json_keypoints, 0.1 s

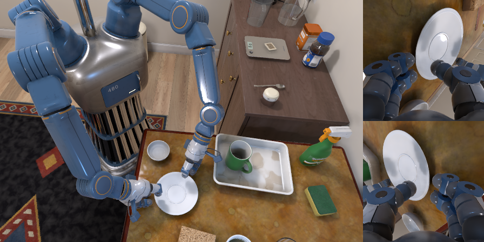R 633 -181 798, 30 55 -78, -36 -69 -63, 21, tips 0 -22 116, 15 22 117, -15 22 117. L 644 -30 798, 22 -59 -78, 26 -73 63, 20, tips 0 22 116, 15 -22 117, -15 -21 118. Camera 861 -306 1568, -41 42 -81, 65 76 6
{"right": {"points": [597.7, -247.3, 890.8, 640.7, -166.7, 810.4, 625.9, -194.8, 784.7], "thumb": [0.0, -21.8, 116.2], "index": [15.3, 21.7, 117.3], "middle": [-15.3, 21.7, 117.3]}, "left": {"points": [618.2, 41.2, 891.2, 649.3, -44.6, 810.7, 638.6, -15.1, 785.3], "thumb": [0.0, 21.7, 115.9], "index": [15.1, -21.5, 117.3], "middle": [-15.4, -20.8, 117.8]}}

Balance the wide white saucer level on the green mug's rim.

{"right": {"points": [598.5, -244.9, 879.9, 640.5, -166.5, 797.5, 627.9, -190.3, 775.7], "thumb": [0.0, -18.8, 115.1], "index": [15.3, 18.9, 117.2], "middle": [-15.3, 18.9, 117.2]}, "left": {"points": [618.6, 39.0, 879.7, 649.2, -44.8, 797.5, 639.9, -19.3, 775.5], "thumb": [0.0, 19.9, 114.9], "index": [15.1, -19.1, 116.7], "middle": [-15.4, -18.0, 116.8]}}
